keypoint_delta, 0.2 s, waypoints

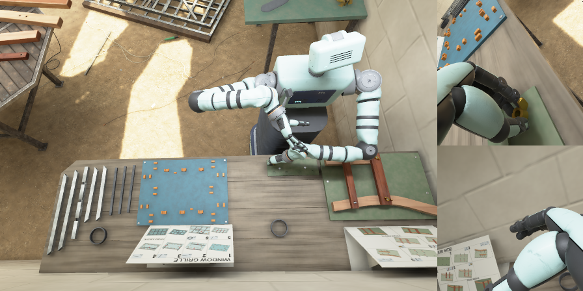R 268 800 334, 91 34 -22, -24 1 -97, 81, tips 13 -10 103, 18 89 104, 3 90 105. L 231 1258 374, 1 100 0, 98 -1 18, 9, tips 12 -26 104, 21 -47 106, 5 -48 105. Base. Camera 2136, -5 93 36, 100 5 0

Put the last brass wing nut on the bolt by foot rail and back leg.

R500500500t500500500 L511470493492501499510500501t501496499i498504499m500501499 B500500500
